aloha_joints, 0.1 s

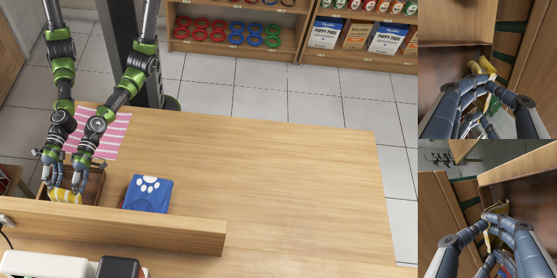R joints -21 23 68 -77 -23 -96, 780 -23 111, 72 7 -69, -70 10 -71, 0, tips 0 -7 142, 12 6 144, -12 7 145. L joints -15 20 72 -65 -14 -108, 783 68 111, 72 -11 -69, 70 6 71, 0, tips 0 5 142, 12 -7 144, -12 -7 145. Torso joints 618. Base. Camera 1303 588 1356, -55 -6 -83, -17 99 4
[-0.263, 0.352, 1.257, -1.130, -0.240, -1.888, 0.00, 0.000, 0.005, 0.142, 0.012, -0.007, 0.144, -0.012, -0.007, 0.145, -0.371, 0.398, 1.193, -1.335, -0.395, -1.671, 0.00, 0.000, -0.007, 0.142, 0.012, 0.006, 0.144, -0.012, 0.007, 0.145, 0.618, 0.000, 0.000, 0.000]

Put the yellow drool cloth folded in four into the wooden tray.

[-0.274, 0.322, 1.289, -1.157, -0.266, -1.861, 0.00, 0.000, -0.008, 0.135, 0.012, 0.002, 0.140, -0.012, 0.005, 0.140, -0.375, 0.367, 1.229, -1.326, -0.401, -1.682, 0.00, 0.000, 0.007, 0.136, 0.012, -0.004, 0.140, -0.012, -0.005, 0.139, 0.618, 0.000, 0.000, 0.000]
